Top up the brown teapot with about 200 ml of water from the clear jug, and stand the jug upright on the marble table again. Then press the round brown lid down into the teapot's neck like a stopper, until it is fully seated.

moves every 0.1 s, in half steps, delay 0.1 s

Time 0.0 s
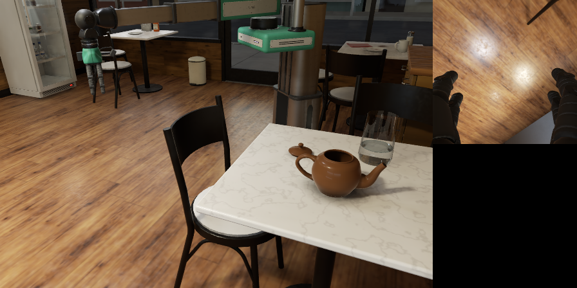C526 R379595572500600500532500405126t518426647i518574647m482574647r482426647e399534587

hold
R512500486498500499500
R531500466496502496500
R557500441495502493500
R578498421492502489500
R592498410490504488500
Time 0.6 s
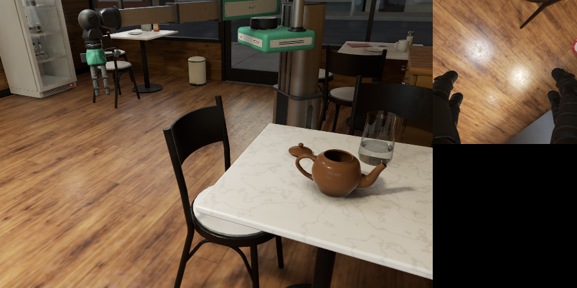C526 R388595562504600497531496405126t518426647i518574647m482574647r482426647e403534582

R599496411491504487500
R602496413492504485500
R602494417492504485500
R605494421492502485500
R608492424493502483500
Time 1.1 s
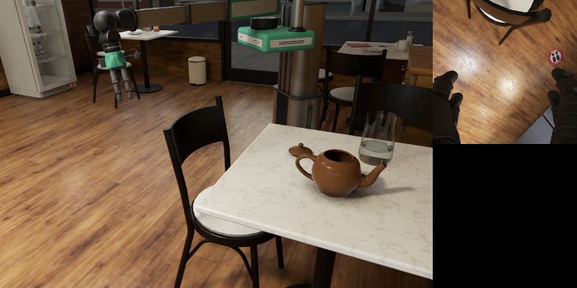C526 R417594538517598489526484405126t518426647i518574647m482574647r482426647e421534565

R608490427493502483500
R611490431495502484500
R614488434496504482500
R615488437496502482500
R616486442497502483500
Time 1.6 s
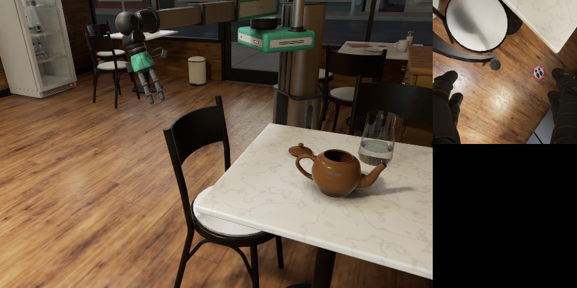C526 R448591518531593483521476405126t518426647i518574647m482574647r482426647e441534550

R622486445498502481500
R622484449499500479500
R620484453501500480500
R623482457500502482500
R625482460501500480500
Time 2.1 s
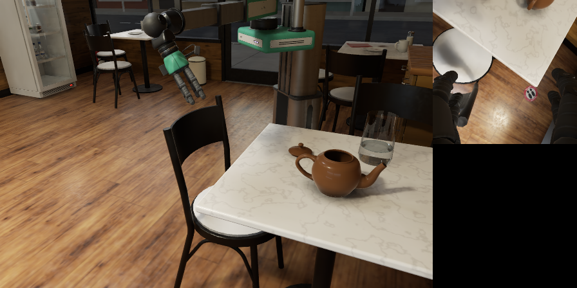C526 R482587504547587483515473405126t518426647i518574647m482574647r482426647e463534538

R624480466503500481500
R625480469504500479500
R628478473505498480500
R628478477505498480500
R628476482505498480500
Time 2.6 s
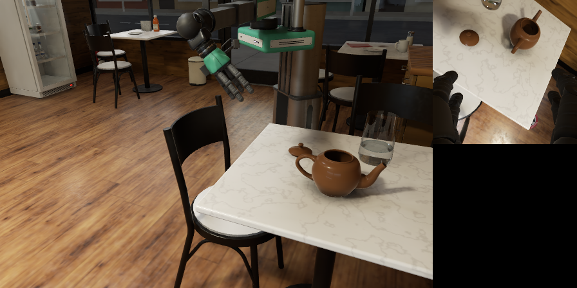C526 R518582495562578486511474404126t518426647i518574647m482574647r482426647e487534528

R630474487507498481500
R631474490510498480500
R631472494510498480500
R628472500510496480500
R628470504510496480500
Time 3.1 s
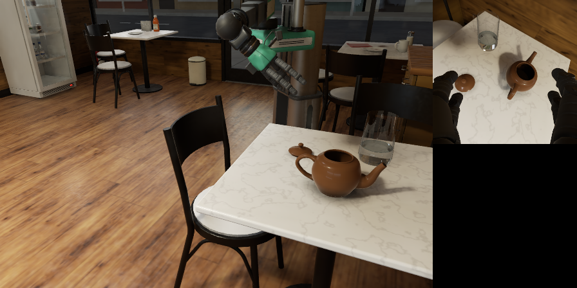C526 R555574493575566494509481402126t518426647i518574647m482574647r482426647e512534522

R629470507512496481500
R628470513513494482500
R626468516513494482500
R627466519513494482500
R614468522514494485500
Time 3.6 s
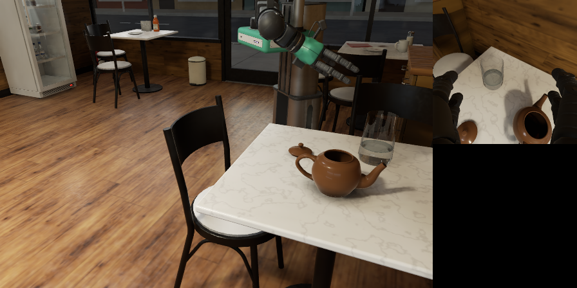C526 R591566497585553505511491401126t518426647i518574647m482574647r482426647e538534519

R597474522513494487500
R571478518510496489500
R554484514506496492500
R532488507504498496500
hold
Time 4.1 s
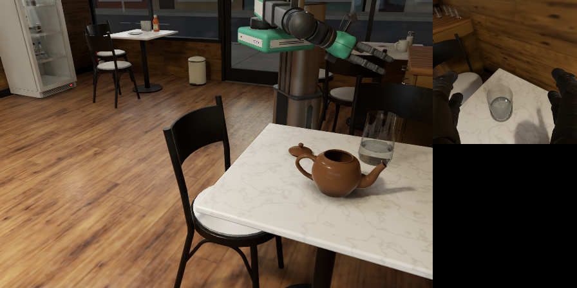C526 R613560502589543514515500401126t518426647i518574647m482574647r482426647e557534518

R500498500
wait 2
R500502500
R500508500e500508500
R500518500e498518499
R498526499e498528499
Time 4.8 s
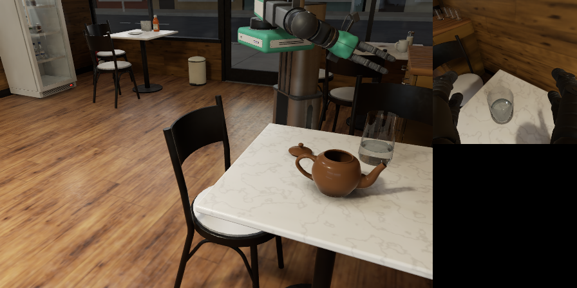C526 R614560502589543514515500401126t518426647i518574647m482574647r482426647e559534518

R498534499e498534499
R500542500e500540500
R500550500e503544499
R500556500e504544500
R500554500e503542499
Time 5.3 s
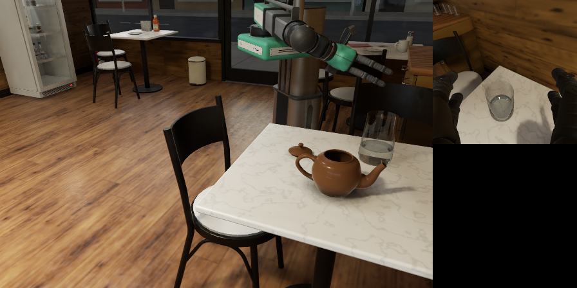C526 R613571502589543514515500401126t518426647i518574647m482574647r482426647e559544518

R500550500e502542501
R500548500e500542500
R500546500e500542500
R500550500e500542500
R500550500e500542500
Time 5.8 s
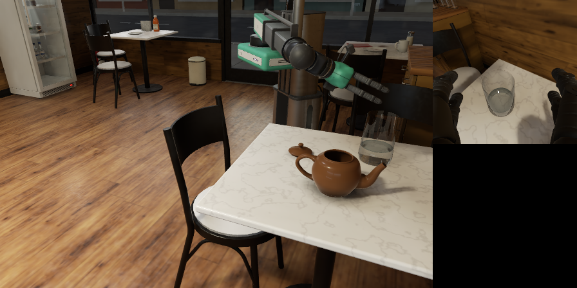C526 R613584502589544514515500401126t518426647i518574647m482574647r482426647e559557519

R500550500e500542500
R500548500e500542500
R500548500e500542500
R500548500e500542500
R500548500e500542500
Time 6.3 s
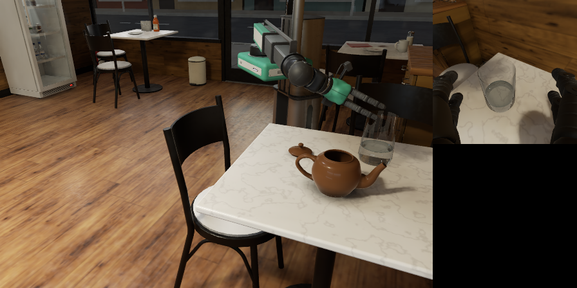C526 R613596502589544514515500401126t518426647i518574647m482574647r482426647e559569519

R500548500e500542500
R500548500e500542500
R500550500e500542500
R500548500e500542500
R500546500e500542500
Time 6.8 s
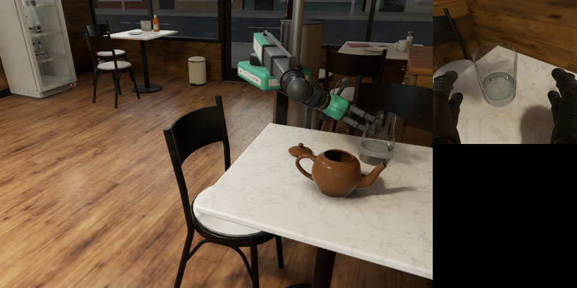C526 R613609502589544514515500401126t518426647i518574647m482574647r482426647e559582519

R500548500e500542500
R500550500e500542500
R500550500e500542500
R500548500e500542500
R500544500e498542499
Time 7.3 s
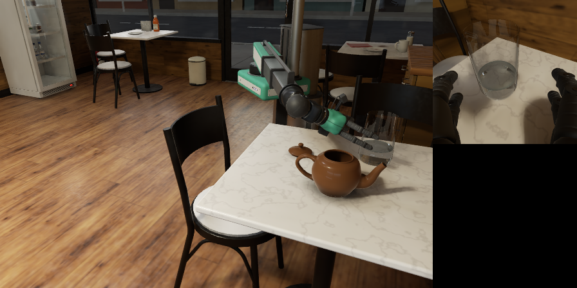C526 R613621502589544514515500401126t518426647i518574647m482574647r482426647e559594519

R500536500e496542498
R500526500e496532498
R500516500e498520499
R500506500e498508499
Re498502499
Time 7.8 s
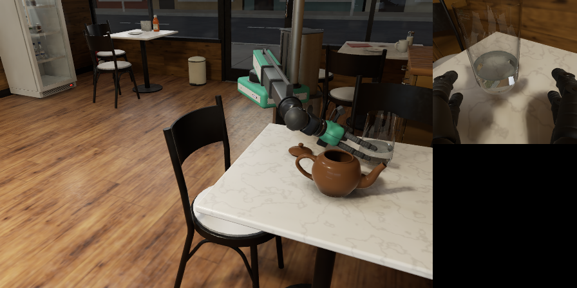C526 R613630502589542514515500401126t518426647i518574647m482574647r482426647e559604518

hold
hold
R512500504
R526500511
R539500520
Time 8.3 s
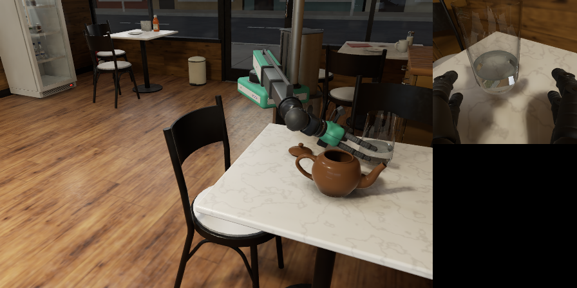C526 R614630502589542514515500401126t518426647i518574647m482574647r482426647e560604519

R547500526
R553500529
R551500523
R548500515501498498500
R540500509
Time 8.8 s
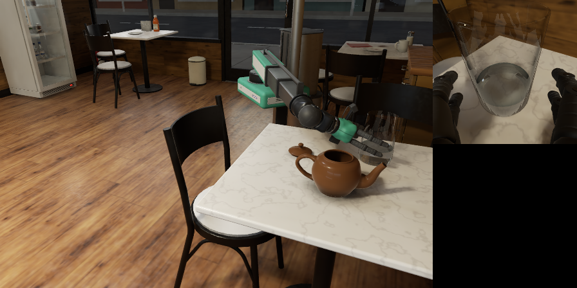C526 R627630509589543514515500401126t518426647i518574647m482574647r482426647e571604525

R531500505500500500500
R522498505
hold
hold
hold
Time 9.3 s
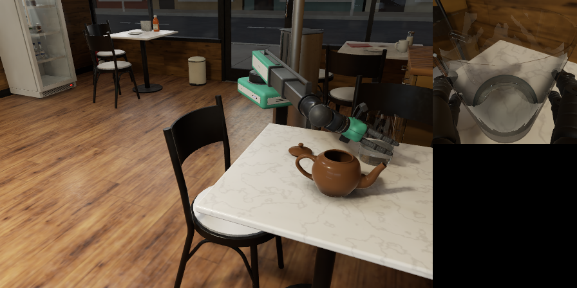C526 R635630510590542514516500401126t518426647i518574647m482574647r482426647e577604526

Rt500505500i500495500m500495500r500505500
hold
Rt500504500i500496500m500496500r500504500
Rt500503500i500496500m500496500r500504500
Rt500503500i500496500m500496500r500504500
Rt500503500i500496500m500496500r500504500
Rt500503500i500496500m500496500r500504500
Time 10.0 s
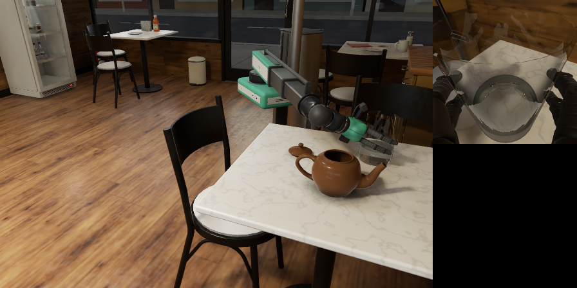C526 R635630510590542514516500401117t518433647i518566647m482566647r482434647e577604526

Rt500503500i500496500m500496500r500504500
Rt500503500i500496500m500496500r500504500
Rt500503500i500496500m500496500r500504500
Rt500503500i500496500m500496500r500504500
Rt500503500i500496500m500496500r500504500
Rt500503500i500496500m500501500r500499500
Rt500503500i500496500
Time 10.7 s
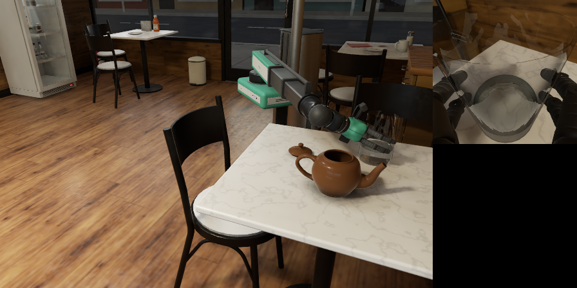C526 R635630510590542514516500401101t518440647i518558647m482559647r482441647e577604526

Rt500503500i500496500
Rt500503500i500496500
Rt500504500i500492500m500492501r500508501
Rt500517500i500474499m500472500r500528500
Rt500530498i500457494m500455496r500545496
Rt500533497i500452491m500452494r500548494
Rr500548494
